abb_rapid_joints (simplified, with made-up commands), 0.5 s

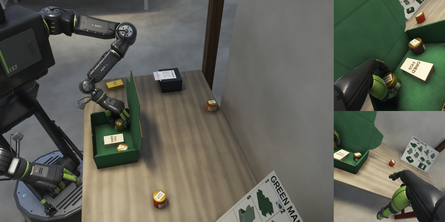R joints 96 59 -116 95 112 -28 -14, 524 -234 149, -4 19 -98, 80 60 8, 96, tips 15 -12 123, 24 105 125, 7 107 125, -10 40 66, -22 39 60. L joints 78 37 -126 124 13 -89 128, 412 175 41, 19 6 -98, -93 -31 -20, 43, tips 15 -18 124, 24 -75 125, 6 -77 125, -10 -43 56, -22 -42 51. Torso joints 446. Base. Camera 1138 -508 989, -42 62 -67, 82 57 1
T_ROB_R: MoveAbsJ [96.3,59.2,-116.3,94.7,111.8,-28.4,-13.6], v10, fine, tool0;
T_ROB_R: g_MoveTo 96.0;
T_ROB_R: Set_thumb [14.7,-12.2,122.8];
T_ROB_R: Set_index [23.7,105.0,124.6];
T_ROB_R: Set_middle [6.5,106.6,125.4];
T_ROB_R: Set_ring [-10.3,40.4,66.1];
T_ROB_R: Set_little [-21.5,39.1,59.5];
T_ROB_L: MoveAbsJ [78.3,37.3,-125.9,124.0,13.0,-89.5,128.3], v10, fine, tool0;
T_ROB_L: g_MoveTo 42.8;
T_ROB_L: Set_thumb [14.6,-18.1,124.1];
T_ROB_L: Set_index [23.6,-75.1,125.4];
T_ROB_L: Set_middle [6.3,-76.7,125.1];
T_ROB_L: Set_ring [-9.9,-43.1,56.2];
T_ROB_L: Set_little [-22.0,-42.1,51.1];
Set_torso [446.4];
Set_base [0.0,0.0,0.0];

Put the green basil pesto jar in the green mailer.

T_ROB_R: Set_thumb [14.8,-12.3,122.8];
T_ROB_R: Set_index [23.5,106.0,124.5];
T_ROB_R: Set_middle [6.7,106.0,125.1];
T_ROB_R: Set_ring [-10.4,40.6,66.2];
T_ROB_R: Set_little [-21.3,39.0,59.5];
T_ROB_L: g_MoveTo 60.8;
T_ROB_L: Set_thumb [14.6,-8.1,124.3];
T_ROB_L: Set_index [23.8,-84.3,125.5];
T_ROB_L: Set_middle [6.3,-86.9,125.3];
T_ROB_L: Set_ring [-9.9,-41.1,59.2];
T_ROB_L: Set_little [-21.0,-40.1,54.1];
Set_base [0.1,0.0,0.0];
